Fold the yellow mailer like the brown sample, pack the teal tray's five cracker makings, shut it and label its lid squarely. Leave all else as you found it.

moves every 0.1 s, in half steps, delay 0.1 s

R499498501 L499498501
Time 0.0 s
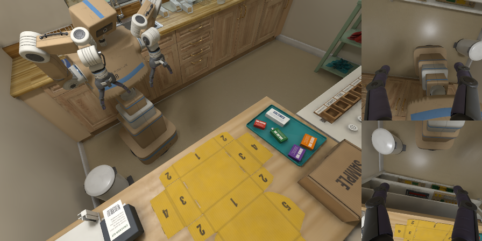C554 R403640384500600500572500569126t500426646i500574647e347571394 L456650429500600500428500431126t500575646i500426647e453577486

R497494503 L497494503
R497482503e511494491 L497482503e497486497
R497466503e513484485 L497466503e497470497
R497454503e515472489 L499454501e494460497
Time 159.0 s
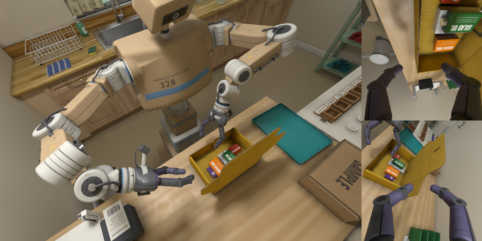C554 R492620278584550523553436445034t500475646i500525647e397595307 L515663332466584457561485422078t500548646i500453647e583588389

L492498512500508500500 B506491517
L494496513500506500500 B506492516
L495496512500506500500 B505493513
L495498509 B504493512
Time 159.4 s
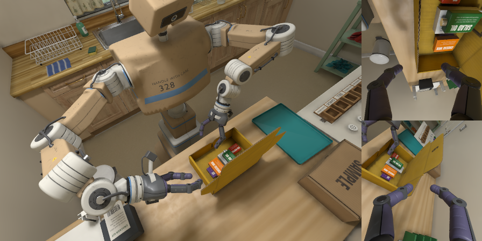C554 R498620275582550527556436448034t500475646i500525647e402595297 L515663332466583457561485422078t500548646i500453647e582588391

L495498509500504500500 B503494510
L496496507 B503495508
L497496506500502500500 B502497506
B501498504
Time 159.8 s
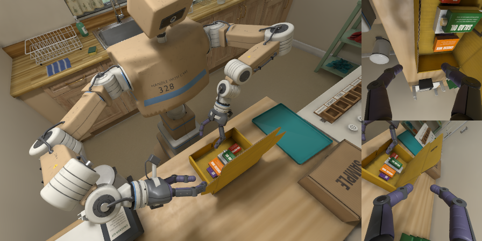C554 R500620273582550529557436449034t500475646i500525647e403595293 L515663331466584457561485422078t500548646i500453647e582588392

hold
hold
hold
hold
R507496507500498500500 L500516503t500497500i500504500
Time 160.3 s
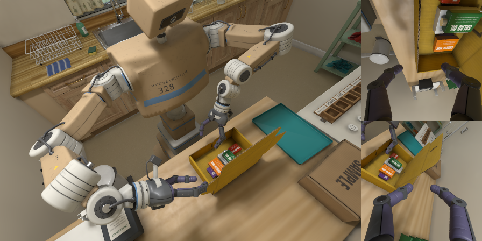C554 R500620273582550529557436449034t500475646i500525647e404596293 L515663331466584457561485423078t500548646i500453647e582588392

R515494511501498501500 L500534503
R519494512501498501500 L503540503t500497500i500504500
R518494513501496501500 L502538504t500497500i500504500
R516494512 L500532503500502500500i500504500
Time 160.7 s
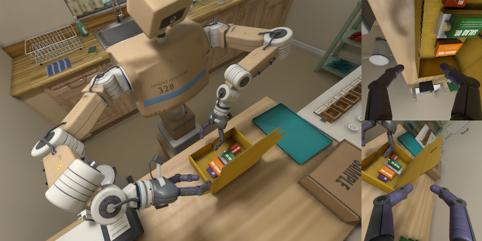C554 R503620275581550532559437450034t500475646i500525647e407594292 L515670331466584457561485423072t500545646i500457647e582595391

R516494512501498501500 L500528503t500496500i500505500
R516494512501498501500 L500516503t500495500i500505500
R518496513501496501500 Lt500495500i500505500
R519496515 Lt500495500i500505500
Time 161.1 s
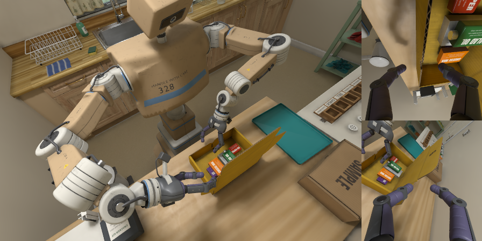C554 R507619276580550534560438450034t500475646i500525647e412593292 L515676331466584457561485422062t500540646i500462647e582598390

R518496513500498500500 Lt500495500i500505500
R518496513500498500500 Lt500495500i500506500
R518496513501498501500 Lt500495500i500506500
R519496515 Lt500495500i500506500
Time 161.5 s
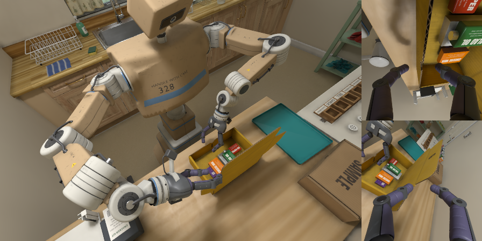C554 R511619278579550536562438451034t500475646i500525647e415593292 L515676331466584457561485422050t500534646i500468647e582598390

R518496516 Lt500495500i500506500
R518496516 Lt500495500i500506500
R518496516 Lt500495500i500506500
R516498515 Lt500495500i500506500
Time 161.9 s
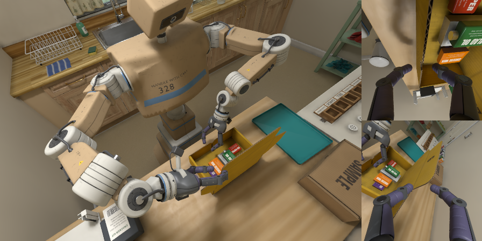C554 R515619281578551536562439451034t500475646i500525647e418593292 L515676331466584457561485422037t500528646i500475647e582598390

R516498515 Lt500495500i500506500
R516496515 Lt500495500i500506500
R515496513 Lt500495500i500506500
R514498515 Lt500495500i500506500
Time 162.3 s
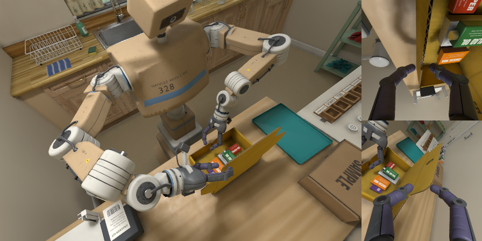C554 R518619283578550536562439451034t500475646i500525647e419593292 L515676331466584457561485422025t500522646i500480647e582598390

R514498515 Lt500495500i500506499
R515496513 Lt500495500i500506499
R513498512497498497500 Lt500495500i500506500
R508498510485490492500 Lt500495500i500505500
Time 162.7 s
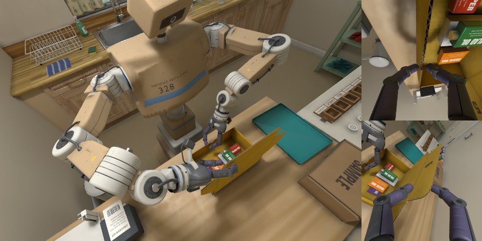C554 R521619285578551536562439451034t500475646i500525647e421594292 L515676331466584457561485422012t500516646i500487647e582598390

R500500506475484489500 Lt500495500i500500499
R497500503481488491500 Lt500495500i500499499
Lt500495500
R500496503 Lt500495500
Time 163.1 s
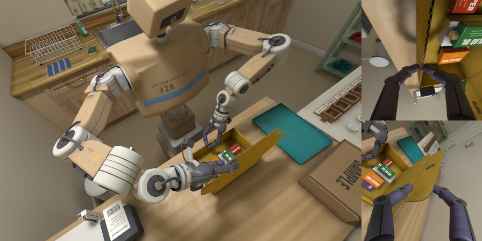C554 R522619285578550537562430465034t500475646i500525647e421594292 L515676331466584457561485422005t500510646i500488646e582598390

Lt500496498i500508497
Lt500489494i500519492
Lt500483490i500529485
Lt500481489i500529484
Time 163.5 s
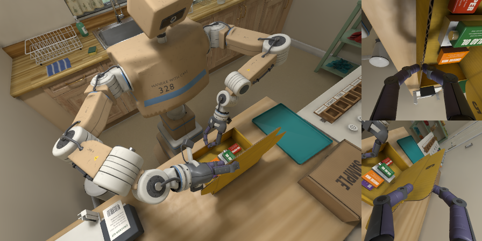C554 R522619285578550537562429465034t500475646i500525647e421594292 L515676331466584457561485422000t500506645i500491646e582598390

hold
hold
R499500504483490492500
R499500504468480485500
R497500506464478484500
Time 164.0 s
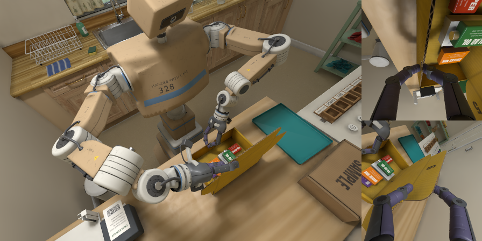C554 R522619285579550536560424475034t500475646i500525647e421594292 L515676331466584457561485422000t500505645i500492645e582598390

R495502509464478484500
R491502513464480484500
R490504518462480482500
R488506516461482484500e473500500
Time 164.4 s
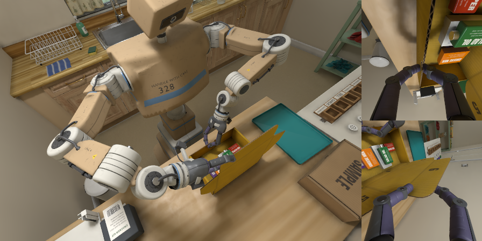C554 R521620287579550535551414506035t500475646i500526647e418594292 L515676331466584457561485422000t500505645i500492645e582598390

R488508516460484485500
R490510518460484485500i500497499
R491512516458484484500i500496499
R491516513457486485500t500498500i500495499
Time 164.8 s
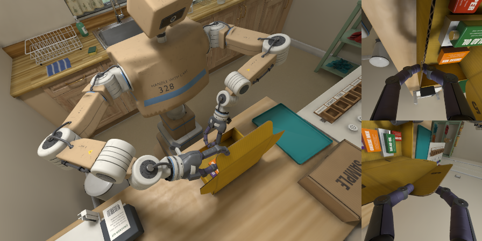C554 R518622290582550529536416541036t500476646i500528647e409595292 L515676331466584457561485422000t500505645i500492645e582598390

R492518512455486487500t500499500i500497499
R492520512454486488500t500503499i500492498
R493524510458486489500t500507498i500487497
R494532513464484492500t500510497i500481495
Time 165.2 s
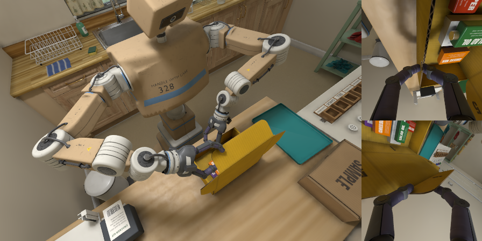C554 R517625292584549523524429566037t500477645i500530647e405597292 L515676331466584457561485422000t500505645i500492645e582598390

R494540513473486494500t500509497i500480495
R496546510492496500500t500505499i500484496
R496548507509508505500i500490498
R499548501519512506500t500489503i500503501
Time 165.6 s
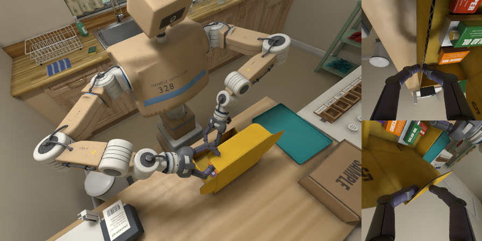C554 R516633294584549521518437576019t500486643i500521645e402600293 L515676331466584457561485422000t500505645i500492645e582598390

R501542499519512506500i500505502
R501526499512508505500
R500508503i500501501
R495486512
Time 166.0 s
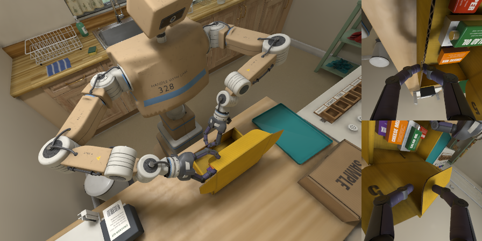C554 R515640293584549521524430567037t500475646i500528647e402605293 L515676331466584458561485422000t500505645i500492645e582598390

R488468519499500501500i500497500e490480502
R491474516i500496500e494480497
R496490507499500501500
R500498503i500495499
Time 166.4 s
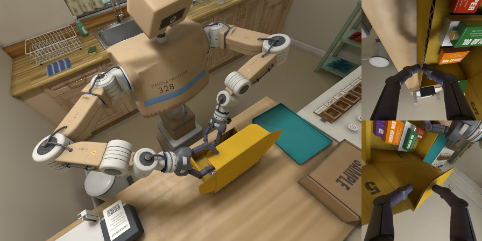C554 R514636295584550521524431568037t500475646i500528647e400602293 L515676331466584457561485422000t500505645i500492645e582598390

Ri500494499
R499496504501500501500i500493499 Lt500486492i500521489
R488480505509506502500i500493499 Lt500495498i500508497
R473464503517510505500i500493499 Lt500501500i500499500
R464460495517510505500 Lt500503500i500497500
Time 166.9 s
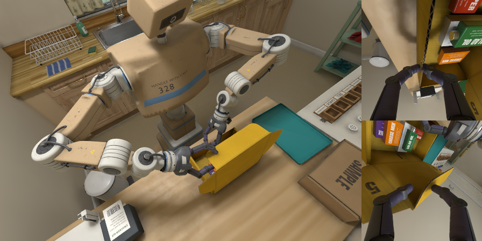C554 R513634296584550521526429566035t500475646i500526647e398601293 L515676331466584457561485422000t500506645i500491646e582598390

R458466487511506502500i500496499 L499494501t500505500i500495500
R453480477 L500474503t500518500i500483500
R453490471497496500500 L502452504t500517500
R469494475480484495500i500501500 L507440504499500501500t500512500i500490500
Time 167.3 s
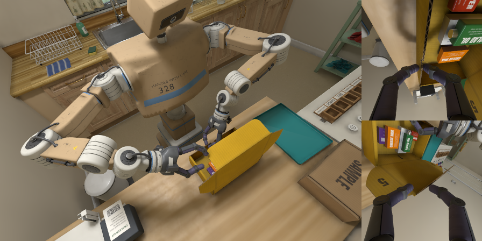C554 R504628292584550521530424558030t500475646i500522646e391599296 L515673331466584457561485422012t500513646i500485646e582596390

R487496478464472489500i500503500 L520434507497500503500
R500498482455466487500i500504500 L548438516495500506500e538466553
R506498484453466487500 L576444523492500509500
R506498487451466486500 L592446526489502512500
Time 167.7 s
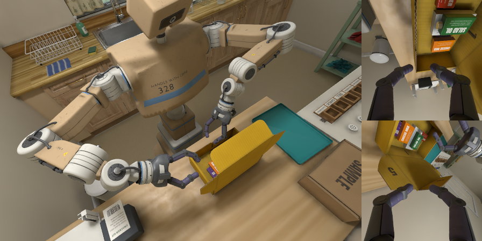C554 R499628286583549525510442581033t500475646i500524646e391598296 L522659333463581454561484423034t500525646i500475646e590588403

R504498487452466484500 L596448527489502512500
R503498484454466485500 L595448529489502512500
R503498484453466487500e527478494 L594448528489502512500
R503498484453466487500e527476494 L592450526489502512500
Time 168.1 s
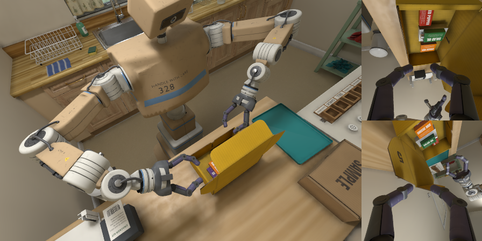C554 R500628283582550529485470594034t500475646i500525646e394596295 L541649338457574449562484423034t500525646i500475646e600589421

R503498484451466486500e530478497 L595448523489502512500
R504500487455468487500 L595450508488502513500
R502498489463472488500 L591450485488502513500
R500498494478484494500 L577456456488502513500
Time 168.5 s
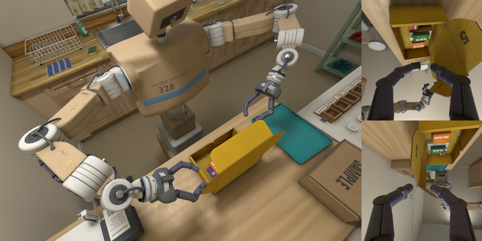C554 R501628279579552532460506591034t500475646i500525646e399592294 L561638342449565444562483424034t500525646i500475646e603591438

L564462434486502512500
L546470437489502509500
L533476449492500506500
L516486474
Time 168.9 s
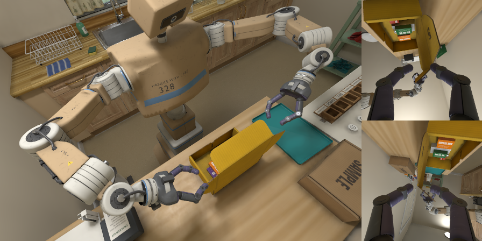C554 R501629278578553532454515587034t500475646i500525646e400590294 L576629330442555440562482424034t500525646i500475646e602591430

L503494494499498501500
L500496503
hold
L499498501
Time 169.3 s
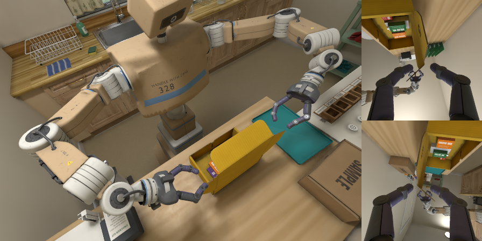C554 R501628278578553532454515587034t500475646i500525646e400590294 L578628326441553439563482424034t500525646i500475646e602590427

hold
R500498500 L496498502
L496498502
R499498501
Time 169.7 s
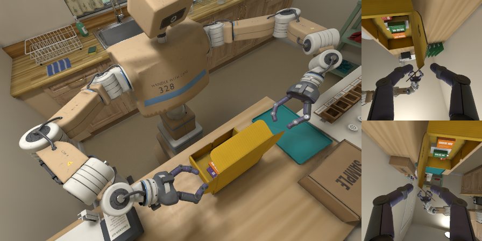C554 R501629278578553532454515587034t500475646i500525646e400590294 L578628326442553438563482424034t500525646i500475646e602591426

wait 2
R503514500500502500500t500504500i500496500 L501514496t500496500i500504500
R507532495503502500500 L504532490501498501500
R510540492504502501500t500504500i500496500 L504542487t500496500
R510540492504504501500t500501500i500499500 L504544487501498501500t500497500i500504500
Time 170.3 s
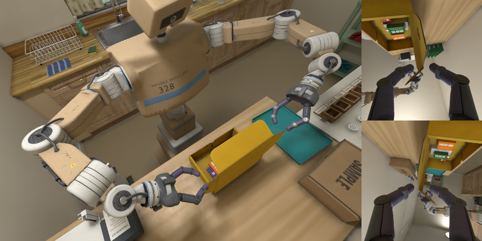C554 R502632277579553532455514588029t500477646i500523646e401592294 L579632324442553438563482425029t500522646i500477646e601592425

R507536493504504501500t500505499i500492498 L504540490503498503500t500496499i500506499
R504532496t500502500i500498500 L502534491t500499500i500502500
R503520500501502501500t500505499i500493498 L501520496t500495499i500506499
Rt500499501i500502501 Lt500501501i500498501
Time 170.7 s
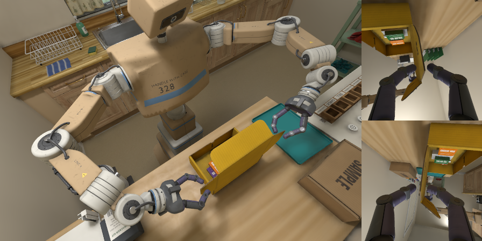C554 R504641275579553532456511589019t500481645i500518645e404596293 L580641321441553439564485425020t500519645i500482646e601597421

Li500499501
hold
Ri500501501
hold
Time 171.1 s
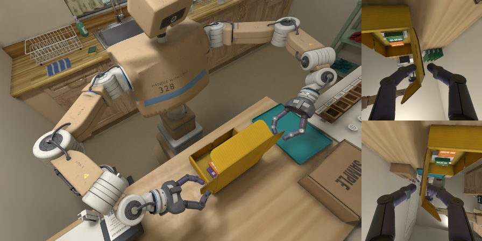C554 R504642275579553532457510590022t500481646i500519647e404597292 L580642321441553439564485425022t500519646i500481646e601597421

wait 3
Rt500505500i500495500 L500496503t500495500i500505500
hold
Rt500505500i500494500 Lt500494500i500505500
Rt500505500i500494500 Lt500495500i500505500
Rt500505500i500494500 Lt500495500i500505500
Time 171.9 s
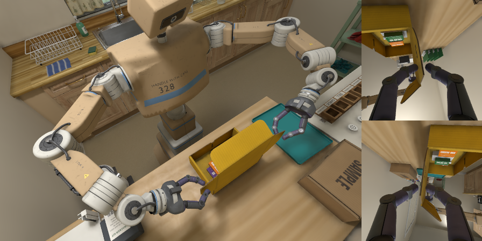C554 R504642275579553532457510590011t500486646i500514647e404597292 L580642321442553439564485425011t500514646i500486647e601597421

Rt500505500i500494500 Lt500495500i500505500
Rt500505500i500494500 Lt500495500i500505500
Rt500505500i500494500 Lt500495500i500503500
Rt500504498i500493497 Lt500497498i500506497
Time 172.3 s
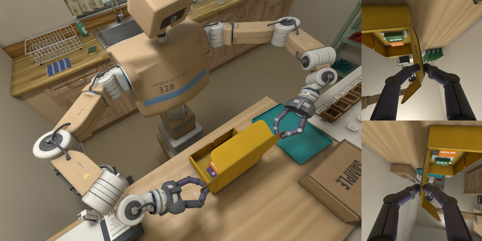C554 R504642275579553532457510590001t500491646i500508647e404597292 L580642321441553439564485425002t500509646i500490647e601597421

Rt500509495i500486492 Lt500493495i500513493
R500498503t500513493i500481489 Lt500489493i500519489
Li500518491
Rt500513493i500481490 Lt500488495
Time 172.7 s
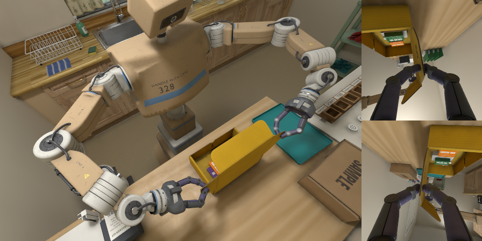C554 R505642275579553532457510589000t500492646i500506646e405597292 L580642321441553439564485425000t500507645i500492646e601597420

Rt500513494
R493498510 L493496510500498500500
R487498521499502499500 L486498522500496500500
R482500529500506500500 L482500529501494501500
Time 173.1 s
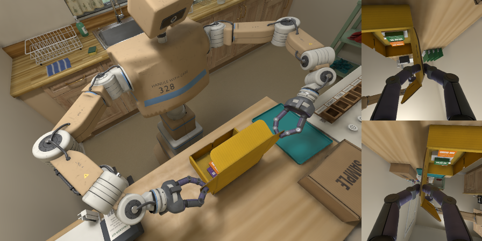C554 R504642276579553532457511590000t500492646i500506646e404597293 L579642322442553438565485426000t500507645i500492646e601597421

R482500532501508501500 L479500529503492503500e507500531
R486500528503510500500 L481500524502490504500
R492500517504510501500 L487498515502490504500
R496500513506510503500 L489498509503490505500
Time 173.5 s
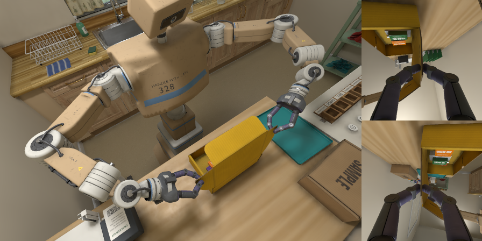C554 R501642281581553527463509592000t500492646i500506646e396599294 L576642327445553435570487430000t500506645i500492646e603598430

R499500513507512501500 L490498508503490505500
R499498513507512501500 L489498506503488505500
R501498511504510501500 L489498506504488504500
R502500513504510501500 L489498503504490504500
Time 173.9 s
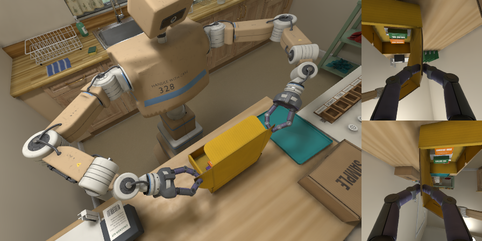C554 R500643283582553521472504596000t500492646i500506646e392600295 L575643329450553432577492437000t500506645i500492646e604599434

R502500513507512501500 L489498503503490505500
R502500513507512501500 L489498503502490504500
R504498514507510501500 L487498502502488504500
R505498512507510501500 L487498502503488505500
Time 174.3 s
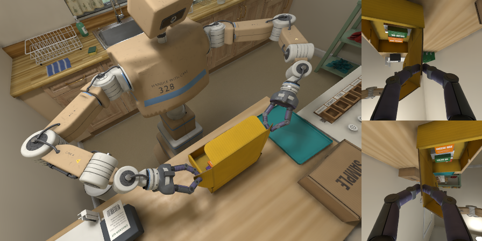C554 R500643284583553517480500598000t500492646i500506646e390601296 L574643329454553429582496443000t500506645i500492646e604600436

R506498511506512500500 L489498501503490505500
R505498512506512500500 L489498501503490505500
R506498514504510501500 L489498501503490505500
R508498512504510501500 L487498499502490504500
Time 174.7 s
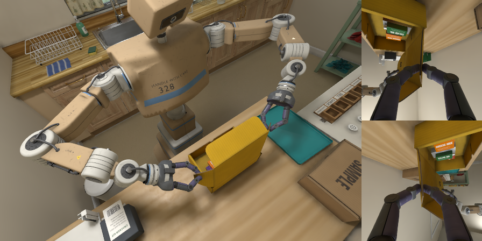C554 R500643285584553510490496599000t500493646i500506646e388602297 L572643330459553426587501451000t500506645i500492646e604600438

R506498511506512500500 L487498499502488504500
R506500511507512501500 L487498502503488505500
R506500511507510501500 L489498501503490505500
R506500511506510500500 L489498501503490505500
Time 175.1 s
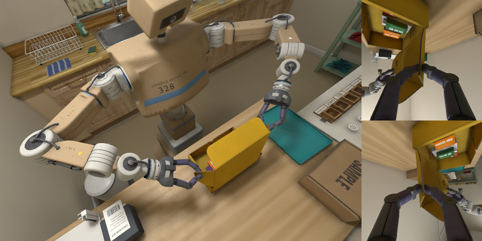C554 R501643287585553505499491600000t500493645i500507646e387602297 L571642330464553424591505460000t500506645i500492646e604601439

R506500511506512500500e504496498 L489498501502490507500
R505500510504508501500 L490500499502492504500
hold
L494498500500500500500
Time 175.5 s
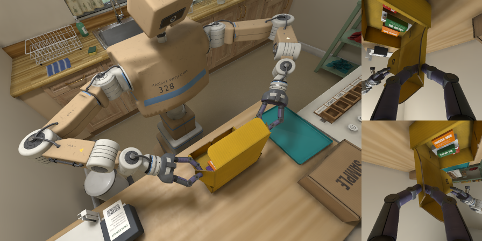C554 R501642288585553501506488599000t500493645i500507646e387601297 L570642330467553422593508465000t500506645i500492646e604601439

R503500503501500499500
hold
hold
R505500507501504501500 L494500500500496503500
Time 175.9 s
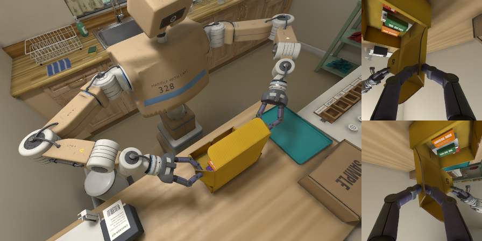C554 R502642288585552501506488599000t500493645i500507646e387601297 L570642330467553422594508465000t500506645i500492646e604601439

R506500511504508501500 L492500500502490504500
R506500514506510500500 L487500502502488504500
R505502512506512500500 L486500501503490505500
R505502512506512500500 L486500501503490505500
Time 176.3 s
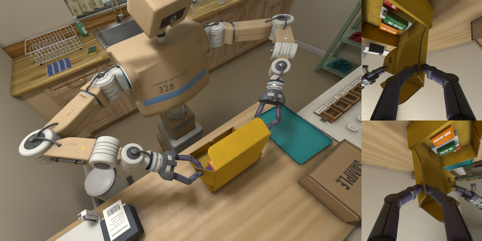C554 R502642289585553497513485598000t500493645i500507647e387601297 L568642330471553420596511473000t500506645i500492646e604601439

R506502511506512500500 L487500502502490504500
R508502512506512500500 L486500501500488506500
R506502514507510501500 L486500501502488507500
R505502512508510500500 L486502501503490505500
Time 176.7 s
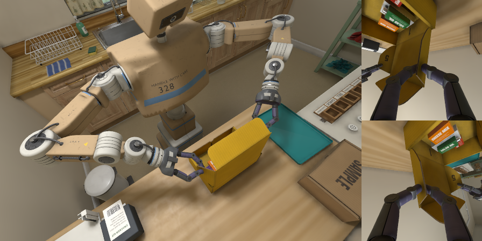C554 R503643291585553491523480595000t500493645i500507647e388602297 L566643330477553418597516483000t500506645i500492646e604602438

R506502511508510500500 L487502499503490505500
R506502511508508500500 L487502499502492507500
R506504511510508498500 L487502499503492508500t500491495i500519490
R506504511511508499500 L487502499503492508500
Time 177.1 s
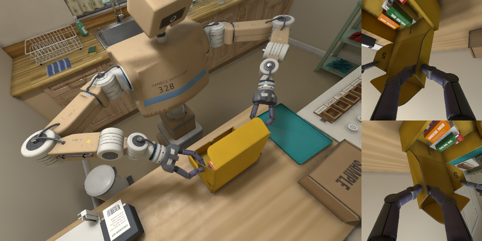C554 R504643292584552488529475592000t500494645i500508647e389602296 L565643330480553418597520489000t500505645i500491646e604602437

R508502510511508499500 L487502499502492510500
R508502510508508500500t500510496i500479489 L487502499502492510500
R506504511508508500500 L487502499503492508500
R506504511511508499500 L487502499503492508500
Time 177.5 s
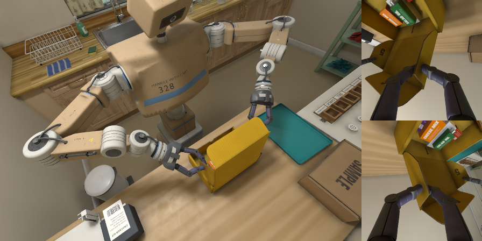C554 R505643294584553486535468588000t500494645i500509647e390602296 L563643330482553417596527496000t500506644i500491646e604602436

R508504510511508499500 L489502501502492510500
R506504508511508499500 L490502499503492511500t500492497
R503504508511506499500 L490502499503494511500
R503504508513506498500 L489502501503494511500
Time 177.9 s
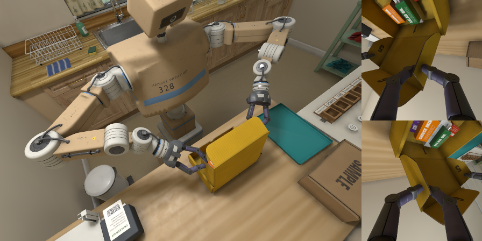C554 R505644296584553485540460582000t500495645i500509648e392602295 L561643330483553417594535504000t500506644i500491647e604602434

R505504510513506498500t500508497i500477488 L489504501503494511500
R506504508513506498500 L487504499503494511500
R506504508511506499500 L489504501503494511500
R503504508511506499500 L489504501503496511500
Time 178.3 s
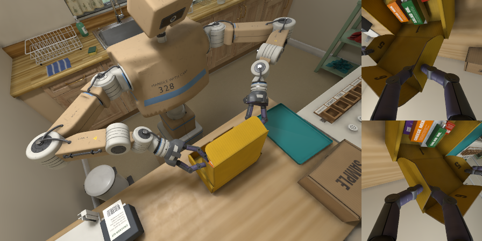C554 R506644297584553485543453577000t500495645i500510648e393602295 L560644330484553417591541509000t500506644i500491647e604602433

R503504508513506498500 L489504501503496511500
R505504510513506498500 L489504501503494511500
R505504510513506498500i500476486 L489504501503494511500
R505504510513506498500 L490504502502494513500
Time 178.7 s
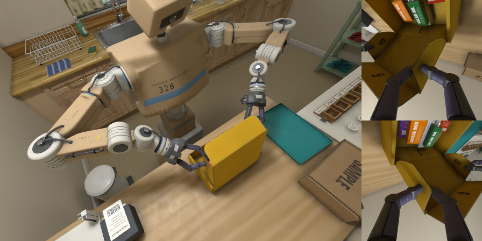C554 R506644298584553484547447570000t500494645i500510648e394603295 L558644330484553417587548514000t500506644i500490647e604602432

R505504507513504498500 L490504502503496511500i500521488
R505504507508502500500 L492504500502498507500
hold
Rt500507498i500474486
